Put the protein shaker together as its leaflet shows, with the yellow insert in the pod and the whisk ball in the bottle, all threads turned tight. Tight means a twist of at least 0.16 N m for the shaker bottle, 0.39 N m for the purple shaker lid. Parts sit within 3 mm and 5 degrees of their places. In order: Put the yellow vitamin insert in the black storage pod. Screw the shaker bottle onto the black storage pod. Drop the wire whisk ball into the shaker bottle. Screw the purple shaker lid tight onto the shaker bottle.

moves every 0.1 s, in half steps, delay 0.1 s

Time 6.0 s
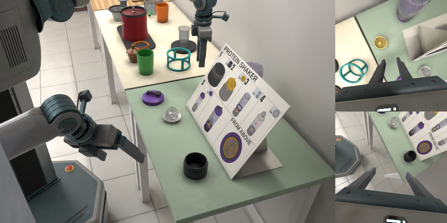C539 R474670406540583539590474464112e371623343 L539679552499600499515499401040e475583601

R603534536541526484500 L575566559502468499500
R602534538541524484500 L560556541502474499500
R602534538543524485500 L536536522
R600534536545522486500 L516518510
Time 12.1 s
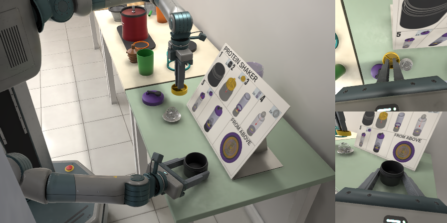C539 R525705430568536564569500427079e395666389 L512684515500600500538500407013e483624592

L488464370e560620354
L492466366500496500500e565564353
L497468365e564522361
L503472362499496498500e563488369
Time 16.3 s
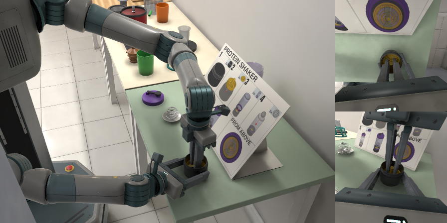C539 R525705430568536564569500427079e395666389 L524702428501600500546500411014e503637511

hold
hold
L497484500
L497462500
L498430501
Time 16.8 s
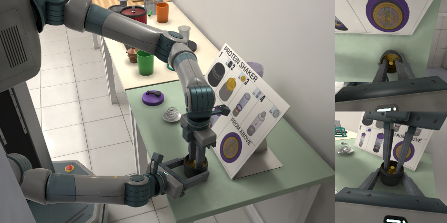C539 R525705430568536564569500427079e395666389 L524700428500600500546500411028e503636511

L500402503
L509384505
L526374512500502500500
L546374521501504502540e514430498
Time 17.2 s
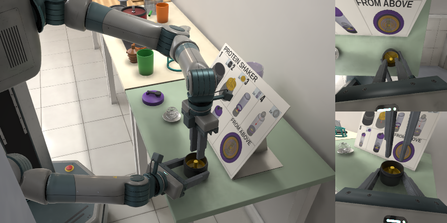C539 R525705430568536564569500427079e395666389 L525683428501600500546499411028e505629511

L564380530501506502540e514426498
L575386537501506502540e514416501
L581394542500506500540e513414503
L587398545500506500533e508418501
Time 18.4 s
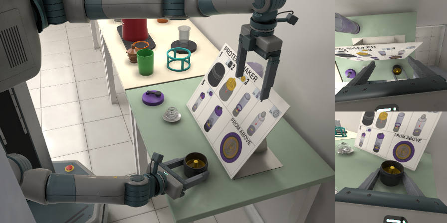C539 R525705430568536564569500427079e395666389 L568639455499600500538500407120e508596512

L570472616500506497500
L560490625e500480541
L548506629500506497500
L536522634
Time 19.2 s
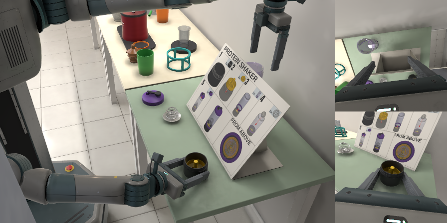C539 R525705430568536564569500427079e395666389 L583643496500600500532500405120e509596534

L507564624500506500500
L504568621500506500500
L505570615
L505566603500504500500
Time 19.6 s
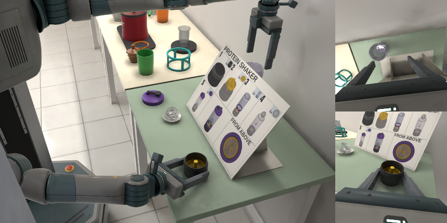C539 R525705430568536564569500427079e395666389 L585655516500600500529500404120e507603548

L504558583
L500542557500502500500
hold
hold
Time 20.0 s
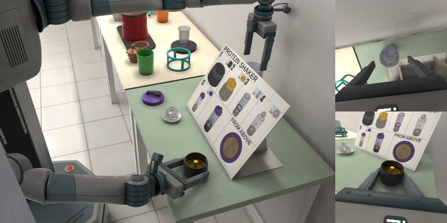C539 R525705430568536564569500427079e395666389 L586663528500600500527500404120e505606554

hold
hold
L497524503e499504496
L495550504
L497578505
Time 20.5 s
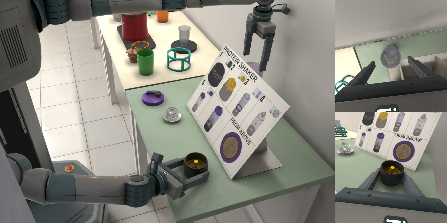C539 R525705430568536564569500427079e395666389 L586665528500600500527500404120e505607555

L495588504
L496580501
L494562499
L496538498
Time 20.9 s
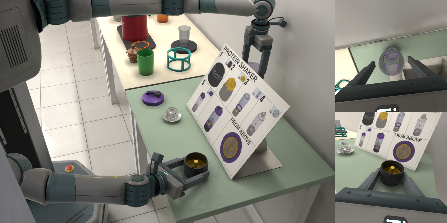C539 R525705430568536564569500427079e395666389 L586679529500600500527500404120e505613555

L497522500
hold
L496502501
hold
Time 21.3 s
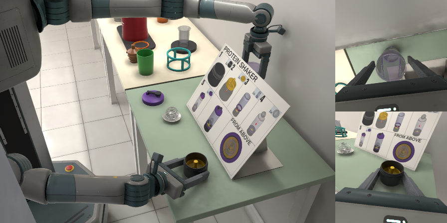C539 R525705430568536564569500427079e395666389 L586683528500600500527500404120e504614555

L496498501502500499460
L496496501502500499460
L497496500502500499460
L497496500500500500486
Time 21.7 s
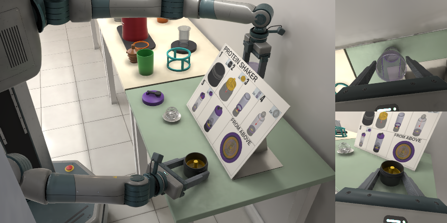C539 R525705430568536564569500427079e395666389 L586683529500600500527500404089e504614555

hold
hold
L494496499
hold
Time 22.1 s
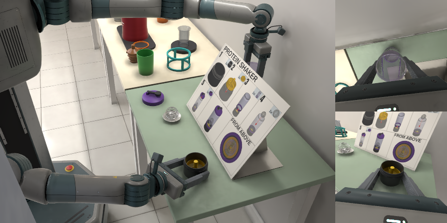C539 R525705430568536564569500427079e395666389 L586683529500600500527500404090e505614555

hold
hold
hold
hold
L496468498500498500500
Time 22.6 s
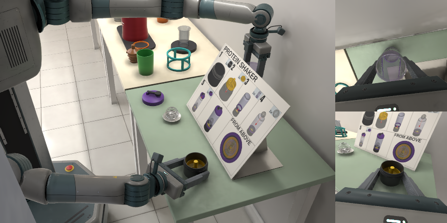C539 R525705430568536564569500427079e395666389 L586683529500600500527500404090e504614555

L496434498500496500500
L496394495499490498500
L497368490499484498500
L496356483500480500500
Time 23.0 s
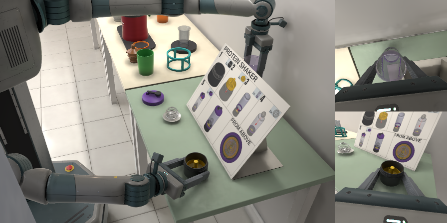C539 R525705430568536564569500428079e395666389 L586670528500600500532500405090e505609556

L495352475500480500500
L494352468500480500500e512426449
L492354462500480500500
L490356456500480500500
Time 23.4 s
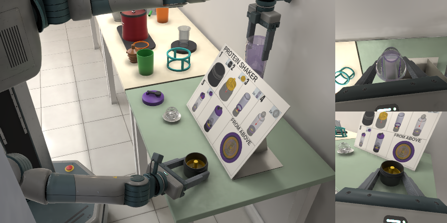C539 R525705429568536564569500428079e395665390 L586647523500600500542500409090e506598550

L486358446500480500500
L482364437502480499500
L475370427502480499500
L467382416502480499500
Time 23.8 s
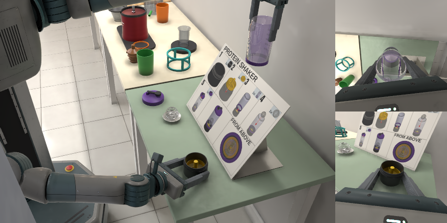C539 R525705430568536564569500428079e395665390 L584625514500600500553500415090e507586538

L458394405500480500500e491432424
L446414391500480500500e488442445
L435436385500478500500e489454462
L426462380500478500500e492476481
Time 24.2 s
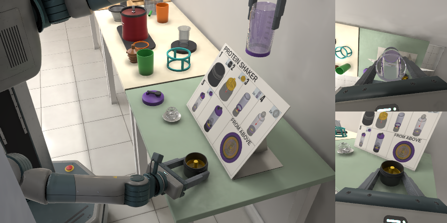C539 R525705430568536564569500428079e395666389 L577610497501600501562500422090e506576530

L419488380498480501500e497490490
L416510380498480501500e496496495
L413530383498480501500e498492494
L411544387498480501500e498496494
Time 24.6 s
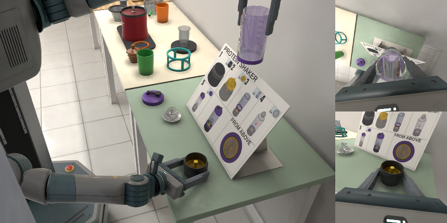C539 R525705430568536564569500428079e395666389 L565610478501600501571500430090e505574530

L409554391498480501500e501508489
L409564396497480503500e506520482
L411572400497480503500e510532474
L414578403498480501500e508534470
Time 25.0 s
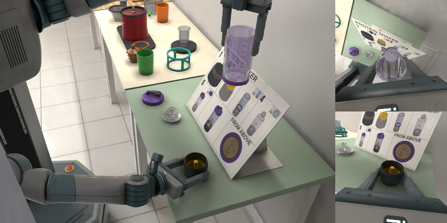C539 R525705430568536564569500427079e395666389 L551619460501600501579500439090e506576529

L415582404498480501500e509534461
L418586407498480501500
L419590412498480501500
L422594416498480501500
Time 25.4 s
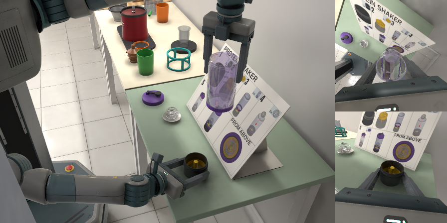C539 R525705430568536564569500427079e395666389 L538633445500600501586500448090e507581523

L425598419498480501500
L433606426498478501500e503544448
L438612432500480500500
L452614449500482500500
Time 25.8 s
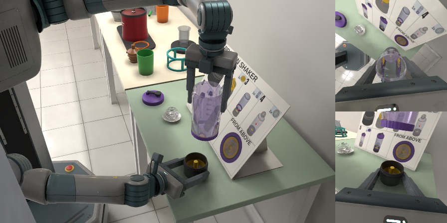C539 R525705430568536564569500427079e395666389 L527651432500600501591500459090e508588515

L466608466499486498500e504564471
L480586483497490500500
L489558493
L496530498
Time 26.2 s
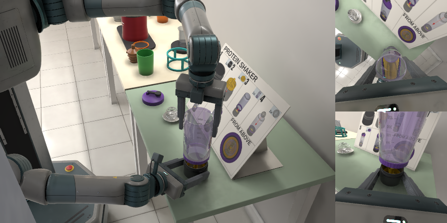C539 R525705430568536564569500427079e395666389 L523667428500600500594500465090e508597512

hold
hold
hold
hold
L497500503
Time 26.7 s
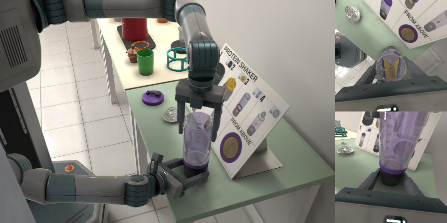C539 R525705430568536564569500427079e395666389 L523669428500600500594500465090e508598512

L497502503
L497510503
L498516501
L498518501
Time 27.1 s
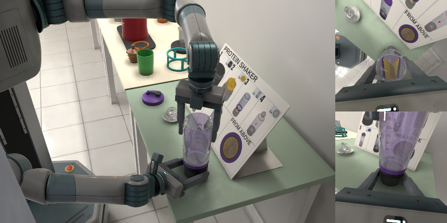C539 R525705430568536564569500427079e395666389 L523670428500600500594500465090e508599512

L498514501
hold
hold
L497502500502526499500
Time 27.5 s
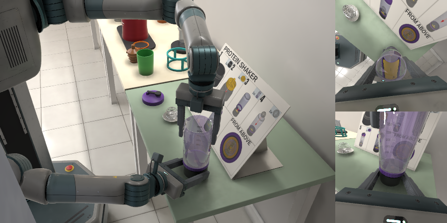C539 R525705430568536564569500427079e395666389 L523672428500600500594500465090e509600512

L497502500502558499500
L497502500502594499500
L496502501500618500500e499502496
L496502501500634500500
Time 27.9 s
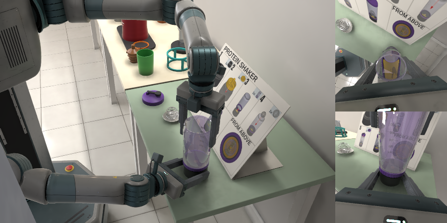C539 R525705430568536564569500427079e395666390 L523672428500600500571500430090e509600512

L496502501500640500500
L496502501500642500500
L496502501500642500500e500508497
Re507494505 L496502501500642500500
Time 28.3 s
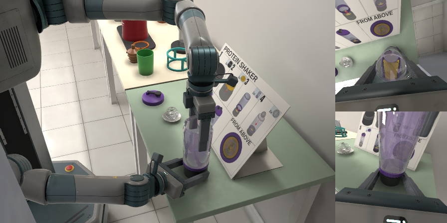C539 R525705430568536564569500427079e395666389 L524672428500600500501500400090e509601512

L496502501500642500500e499500493
L496502501500642500500
L497502500500642500500
L496502501500642500500
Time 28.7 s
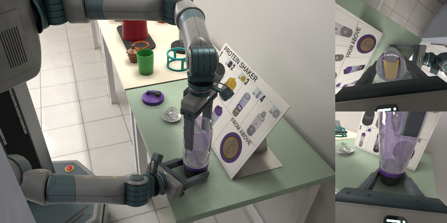C539 R525705430568536564569500427079e395666389 L523672428501600500429500430090e509601512

L496502501501642502500e499506493
L496502501500642500500
L496502501501642502500
L496502501501642502500e499506493
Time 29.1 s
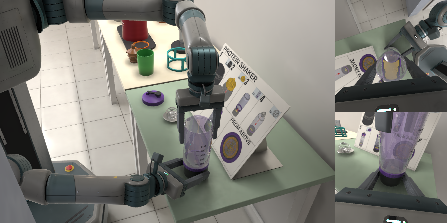C539 R525705430568536564569500427079e395666389 L523673428501600500400501503090e509601512

L497502503503642500500
L497502503503642500500
L497502503502640499500e499506493
L497502503501640502500
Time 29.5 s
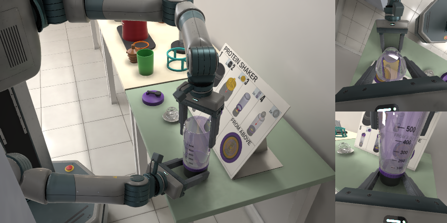C539 R525705430568536564569500427079e395665390 L523673428501600500432501573090e509602512

L497502503501640502500e499504493
L497502503501642502500
L496502501502642499500e499504493
L496502501502642499500
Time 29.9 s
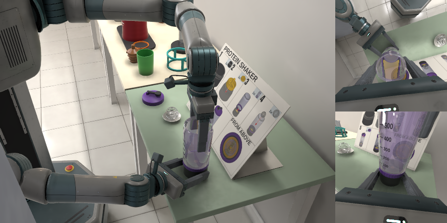C539 R525705430568536564569500427079e395665390 L523673428500600499505501600090e509602512

L497502503503642500500e498502491
L497502503503642500500
L497502503502636499500
L497502503502614499500
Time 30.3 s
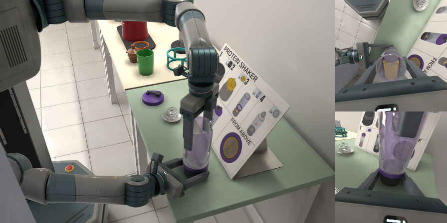C539 R525705430568536564569500428079e395665390 L523673428500600499575500566090e509602512

L497502503502584499500e498500491
L498502501502548499500
L498502501502524499514
hold
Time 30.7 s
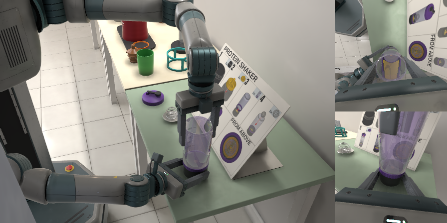C539 R525705430568536564569500427079e395666389 L523673428500600500594500534104e509602512

L497500500
hold
L496496501500494500500
L497496500500466500500
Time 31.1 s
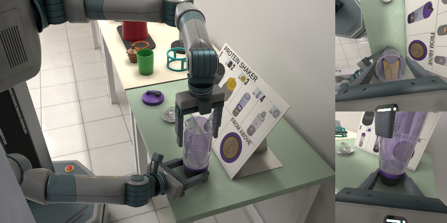C539 R525705430568536564569500427079e395665389 L523674428500600500594500533104e509602512

L497496500500432500500
L497498500500396500500
L497498500500374500500e499502493
L496498501500360500500
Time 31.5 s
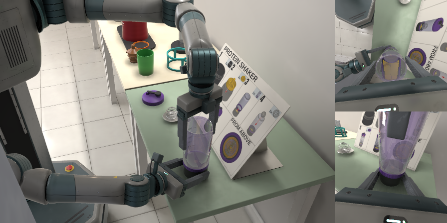C539 R525705430568536564569500427079e395665389 L523674428500600500568500573104e509603512

L497498500500356500500
Re505498506 L496498501500354500500e499498493
L497498500500354500500
L497498500502354499500
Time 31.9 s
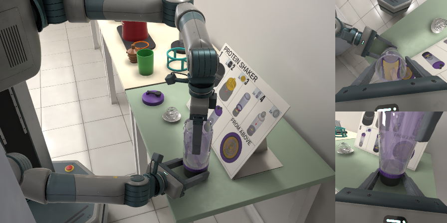C539 R525705430568536564569500427079e395665390 L523674428500600500493500600104e509602512

L497496500502354499500e498502494
L497496500500356500500
L497496500500358500500e499500496
L497496500500378500500
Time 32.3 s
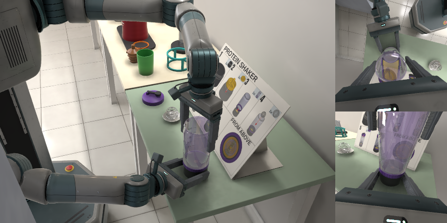C539 R525705430568536564569500427079e395666389 L523674428500600500422500563104e509602512

L497498500500404500500
L497498500500442500500
hold
L497498503502490499500
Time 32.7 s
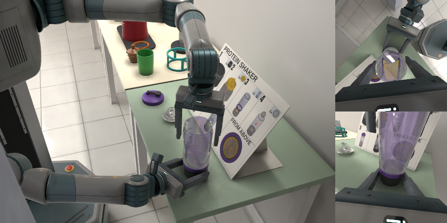C539 R525705430568536564569500427079e395665390 L523674428500600500403500525104e509602512

hold
hold
L497496500500500500474
hold
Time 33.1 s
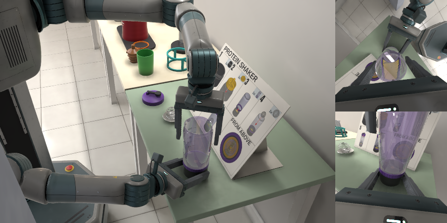C539 R525705430568536564569500427079e395665390 L523674428500600501403500524090e509602512

hold
hold
L496496498500506500500
L496498498500528500500
L497498500500558500500e499500496
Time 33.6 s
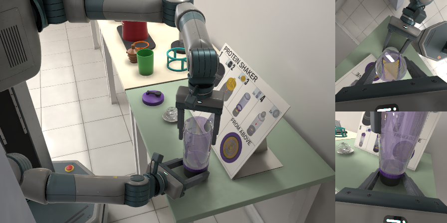C539 R525705429568536564569500427079e395665390 L524674428500600501404500527089e509602512

L496498501500592500500
L496498501500618500500
Re506498508 L496498501500634500500e499502496
L497498500500640500500
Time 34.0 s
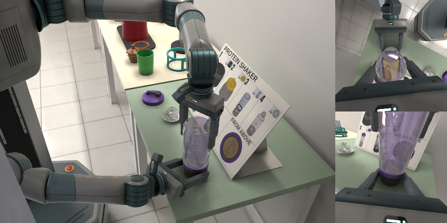C539 R525705430568536564569500428079e395665390 L524674428501600500435500576089e509602512

L497498500501642502500
Re508498506 L496498501501642502500e499502493
L496498501501642502500
L496498501501640502500
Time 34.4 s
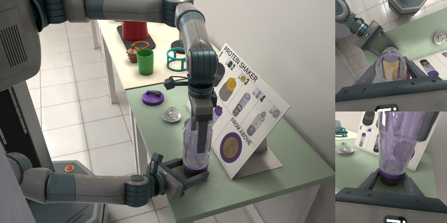C539 R525705430568536564569500428079e395666390 L524674428501600500510500600089e509602512

L496498501501624502500
L496498501501606502500e499502493
L496498501500584500500
L496498501500566500500
